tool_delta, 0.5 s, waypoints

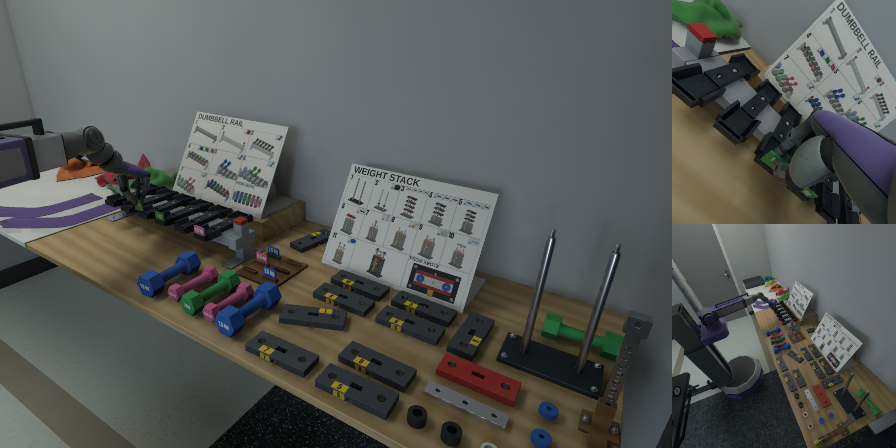R -584 491 1234, 9 99 -6, 53 0 85, 0, tips 15 39 122, 24 54 121, 7 53 123, -8 28 65, -16 31 56. Base. Camera 630, 1 41 91, 100 -2 0

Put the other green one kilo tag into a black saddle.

R498505503499502496500t501510496i499496499m498495497r500500498l500500501 B500500500
